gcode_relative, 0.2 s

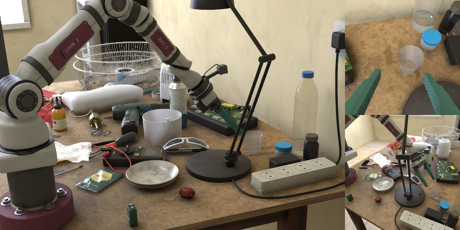R 571 151 81, 63 -12 -77, -19 -98 -1, 70. Camera 26 -1007 584, 28 90 -34, 95 -31 -4

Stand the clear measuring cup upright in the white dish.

G91 G1 X0.3 Y0.2 Z0.7 A-0.3 B0.0 C0.0 S70.0
